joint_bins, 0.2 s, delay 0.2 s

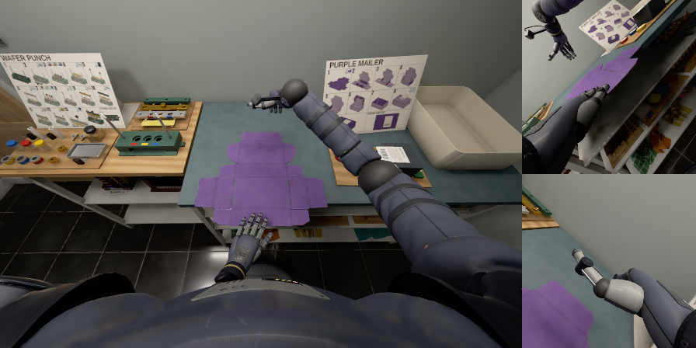R joints 55 14 -49 77 22 -68 35, 702 -53 1023, 18 3 -98, 97 17 18, 1, tips 110 51 57, 23 67 124, 4 66 128, -13 61 126, -33 99 105. L joints -21 29 -63 131 -47 -61 55, 236 23 859, 25 -9 -96, -91 32 -26, 29, tips 56 -104 74, 27 -144 97, 4 -153 102, -18 -144 98, -40 -122 85. Torso joints 788. Base. Head 0 57. Camera 120 0 1486, 54 0 -84, 0 -100 0

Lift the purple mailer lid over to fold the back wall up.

138 109 127 77 129 157 117 0 128 127 128 127 122 125 128 122 124 128 127 126 128 128 128 127 128 129 119 124 135 135 78 128 128 128 128 128 128 128 128 128 128 128 128 128 128 128 128 128 128 128 128 128
